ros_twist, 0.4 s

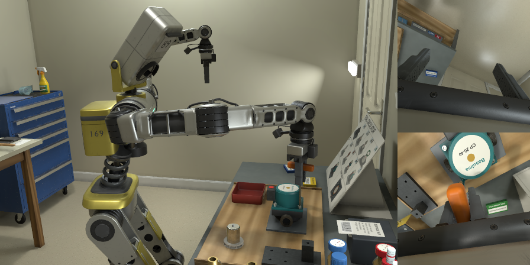R 574 -236 170, 0 0 -100, 56 83 0, 17. L 311 448 404, 0 0 -100, 0 100 0, 110. Base. Camera 288 -1325 615, -1 97 -25, 100 0 -4

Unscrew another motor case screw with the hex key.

right_twist: {linear: {x: 0.001, y: 0.001, z: 0.000}, angular: {x: 0.01, y: 0.02, z: 1.97}}
right_gripper: {position: 0.000}
left_twist: {linear: {x: 0.000, y: 0.000, z: 0.000}, angular: {x: 0.00, y: 0.00, z: 0.00}}
left_gripper: {position: 0.110}
cmd_vel: {linear: {x: 0.000, y: 0.000}, angular: {z: 0.000}}
